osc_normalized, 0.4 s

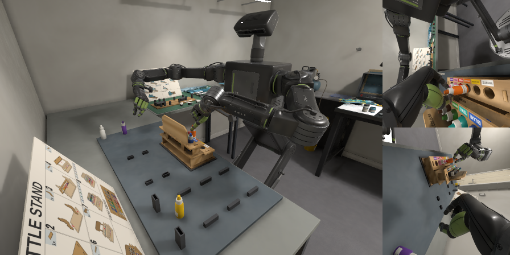R 556 -314 947, 58 16 -80, -23 97 3, 12, tips 15 28 124, 16 66 126, 6 43 74, -10 40 66, -21 39 60. L 407 -13 938, 38 -43 -82, 76 65 1, 6, tips 15 -31 124, 16 -60 125, 7 -45 62, -10 -42 56, -22 -42 51. Base. Camera 850 588 1283, -53 -74 -42, -81 59 -1

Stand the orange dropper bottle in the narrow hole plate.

[0.282, -0.424, -0.125, -0.025, 0.044, -0.302, 0.75, 0.000, 0.000, 0.000, 0.000, 0.000, 0.000, 0.000, 0.000, 0.000, 0.000, 0.000, 0.000, 0.000, 0.000, 0.000, 0.000, 0.000, 0.000, 0.000, 0.000, 0.000, 1.00, 0.000, 0.000, 0.000, 0.000, 0.000, 0.000, 0.000, 0.000, 0.000, 0.000, 0.000, 0.000, 0.000, 0.000, 0.000, 0.000, 0.000, 0.000]
